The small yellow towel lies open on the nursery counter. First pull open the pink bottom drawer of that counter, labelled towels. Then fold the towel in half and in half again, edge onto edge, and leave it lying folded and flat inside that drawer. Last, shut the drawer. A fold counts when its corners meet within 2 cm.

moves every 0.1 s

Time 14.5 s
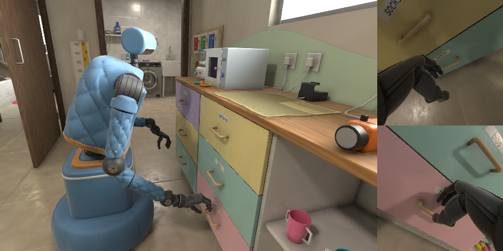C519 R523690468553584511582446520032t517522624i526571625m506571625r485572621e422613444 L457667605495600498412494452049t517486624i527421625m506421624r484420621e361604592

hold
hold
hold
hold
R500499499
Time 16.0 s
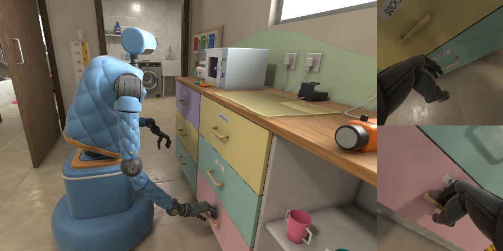C519 R531702468553584514581445522030t517522624i526571625m506567623r485572621e440615446 L457667605495600498412495452049t517486624i527421625m506421624r484420621e361604592

Rt500505500i499495500m500497501r500495500
hold
R502499501t500505500i499494500m500497501r500494500
Rt500504500i499494500m500496501r500494500
Rt500504500i499494500m500496501r500494500
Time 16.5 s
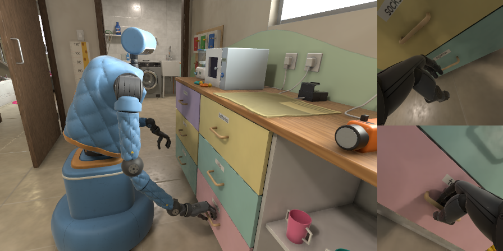C519 R531702468553584514581446522018t517528624i525564625m506562624r486565621e441615446 L457667605495600498412494452049t517486624i527421625m506421624r484420621e361604592

Rt500504500i499494500m500495500r501494500
Rt500504500i499494500m500494500r501494500
Rt500504500i499494500m500494500r501494500
Rt500504500i499494500m500495500r501494500
Rt500505500i499494499m500496499r501494500
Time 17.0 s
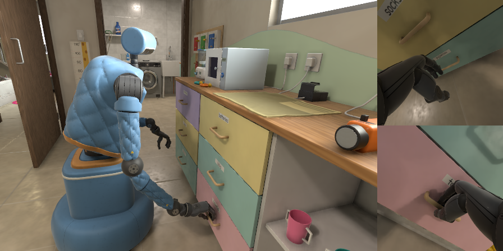C519 R531702468552584514581446522004t517534624i524555625m506553625r487556621e441615446 L457667605495600498412494452049t517486624i527421625m506421624r484420621e361604592

Rt500505500
Rt500505500i500498500m500499500r500499499
Rt501512495i499492497m500497498r500496498
Rt503525489i499484493m500493496r500494497
Rt505534481i498478488m500490494r501493497
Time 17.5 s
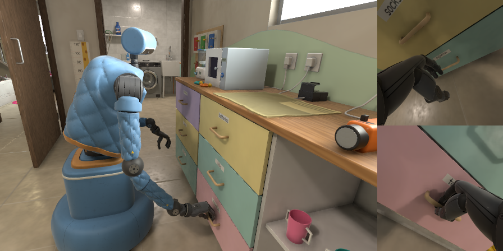C519 R531703468552584514581446522000t517539623i524551624m506549623r487553621e441615446 L457667605495600498412494452049t517486624i527421625m506421624r484420621e361604592

Rt505532483
Ri498480490
Rm500493496r500494497
Rm500493497
hold
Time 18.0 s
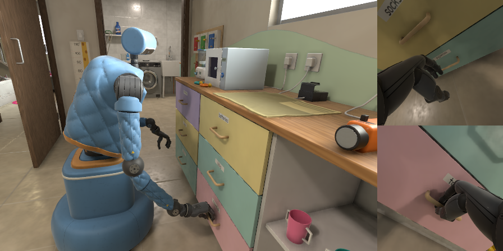C519 R531703468552584514581446522000t517541622i524551624m506548623r487552621e442615447 L457667605495600498412494452049t517486624i527421625m506421624r484420621e360604592

hold
R481495495500500500500
R463495490
R453495487499500501500m500492495r500495498
R455495487
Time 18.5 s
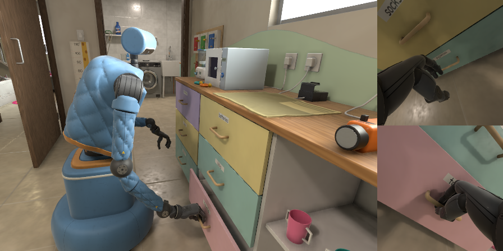C519 R519703465550585514582448523000t517541622i524551624m506548623r487552621e430614443 L457667605495600498412495452049t517486624i527421625m506421624r484420621e360604592

R456495488500500500500
R456495488500501500500
R456495488500501501500
R456495488
R456495488499500501500
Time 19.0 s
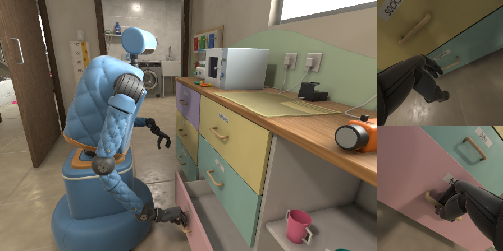C519 R493703457549586514583449522000t517540622i524551624m506548623r487553621e414609438 L457667605495600498412494452049t517486624i527421625m506421624r484420621e361604592

R456495488
R456495488
R459495488500501501500t504524489i499485493m500495497r500496498
R474495493t501509497i500495498m500498499r500499500
Rt500499500i500501500m500501500r500501500
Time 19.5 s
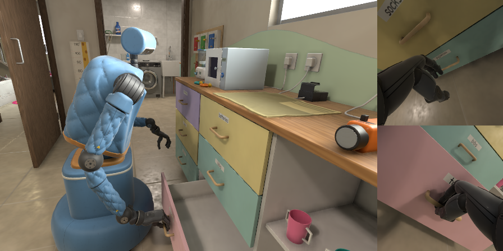C519 R475703452547587513584451522000t516539622i524551624m506548623r487553621e403604436 L457667605495600498412495452049t517486624i527421625m506421624r484420621e361604592

R500496500r500502500
Rt500500499i500502500m500502500r500502500
Rt500501499i500503500m500503500r500503500
Rt500497499i501508500m500508500r499507500
Rt501491500i501512500m500517501r499508499
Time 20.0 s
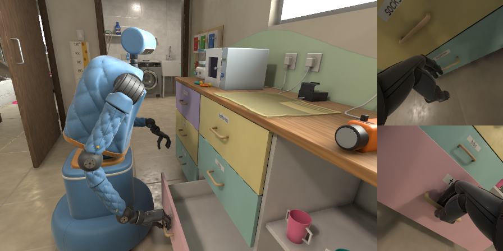C519 R475702452548587513584451522006t516533623i524557624m506555623r486559621e402604436 L457667605495600498412494452049t517486624i527421625m506421624r484420621e361604592

Rt501489501m500513501r499509500
Rt501492501m500510501
Rt500499501m500505501
Rt500503500m500504500
Rm500504501
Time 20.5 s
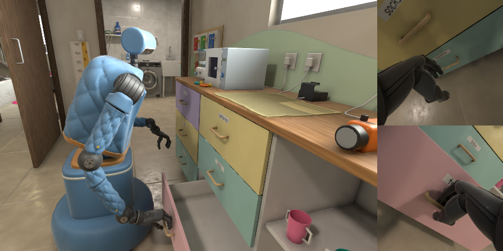C519 R475702452548587513584451522021t517527624i525565624m506565624r486566621e402604436 L457667605495600498412494452049t517486624i527421625m506421624r484420621e361604592

hold
hold
R493480495500498498500
R486462488500497496500
R486455481501495494500m500500501
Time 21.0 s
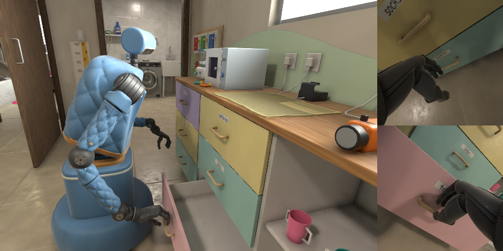C519 R471692449550585514582447525022t517528623i525565624m506568625r486566621e396598432 L457667605495600498412495452049t517486624i527421625m506421624r484420621e361604592

R492456477502494492500m500498499 L500498498
R499458474502496493500m500497499 L503495492501500498500
R505461473500499495500t500497500i500504500m500502499r500503500 L507492485502501497500
R513464474498504499500t500491500i501510500m500508500r499509500 L512488475502501495500
R519467474497509502500t500486500i501514500m500513500r499511500 L516485466502502494500e506504487
